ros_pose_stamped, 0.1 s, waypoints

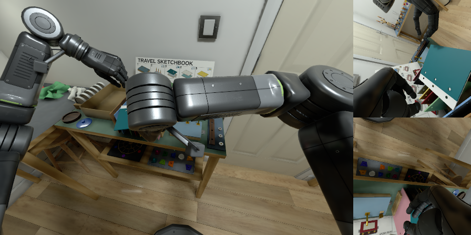R 446 71 980, 87 -20 -46, -26 61 -75, 13, tips 15 33 124, 21 61 125, 4 61 125, -12 61 121, -27 63 109. L 582 257 1040, 42 -6 -91, 14 99 0, 1, tips 15 -35 125, 16 -58 126, 7 -44 74, -10 -41 66, -22 -39 60. Base. Head 4 33. Camera 172 8 1259, 73 6 -68, 7 -100 -1
right_pose: {position: {x: 0.4458, y: 0.0705, z: 0.9800}, orientation: {x: -0.323, y: 0.790, z: -0.298, w: 0.427}}
right_gripper: {position: 0.0130}
right_thumb: {thumb_x: 0.0151, thumb_y: 0.0325, thumb_z: 0.1242}
right_index: {index_x: 0.0212, index_y: 0.0605, index_z: 0.1253}
right_middle: {middle_x: 0.0038, middle_y: 0.0606, middle_z: 0.1254}
right_ring: {ring_x: -0.0121, ring_y: 0.0612, ring_z: 0.1212}
right_little: {little_x: -0.0272, little_y: 0.0631, little_z: 0.1092}
left_pose: {position: {x: 0.5816, y: 0.2572, z: 1.0398}, orientation: {x: 0.069, y: 0.974, z: -0.016, w: 0.215}}
left_gripper: {position: 0.0011}
left_thumb: {thumb_x: 0.0154, thumb_y: -0.0349, thumb_z: 0.1248}
left_index: {index_x: 0.0157, index_y: -0.0583, index_z: 0.1257}
left_middle: {middle_x: 0.0066, middle_y: -0.0437, middle_z: 0.0738}
left_ring: {ring_x: -0.0099, ring_y: -0.0407, ring_z: 0.0656}
left_little: {little_x: -0.0216, little_y: -0.0387, little_z: 0.0595}
base: {forward: 0.0000, left: 0.0000, turn_left: 0.000}
head: {pan: 0.068, tilt: 0.571}

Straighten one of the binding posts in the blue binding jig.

right_pose: {position: {x: 0.4548, y: 0.0553, z: 0.9833}, orientation: {x: -0.265, y: 0.841, z: -0.261, w: 0.392}}
right_gripper: {position: 0.0166}
right_thumb: {thumb_x: 0.0151, thumb_y: 0.0295, thumb_z: 0.1242}
right_index: {index_x: 0.0212, index_y: 0.0635, index_z: 0.1253}
right_middle: {middle_x: 0.0038, middle_y: 0.0636, middle_z: 0.1254}
right_ring: {ring_x: -0.0121, ring_y: 0.0642, ring_z: 0.1212}
right_little: {little_x: -0.0272, little_y: 0.0661, little_z: 0.1092}
left_pose: {position: {x: 0.5822, y: 0.2566, z: 1.0394}, orientation: {x: 0.069, y: 0.974, z: -0.022, w: 0.214}}
left_gripper: {position: 0.0021}
left_thumb: {thumb_x: 0.0158, thumb_y: -0.0355, thumb_z: 0.1248}
left_index: {index_x: 0.0155, index_y: -0.0582, index_z: 0.1257}
left_middle: {middle_x: 0.0066, middle_y: -0.0439, middle_z: 0.0734}
left_ring: {ring_x: -0.0100, ring_y: -0.0405, ring_z: 0.0647}
left_little: {little_x: -0.0214, little_y: -0.0387, little_z: 0.0596}
base: {forward: 0.0000, left: 0.0005, turn_left: 0.001}
head: {pan: 0.058, tilt: 0.566}
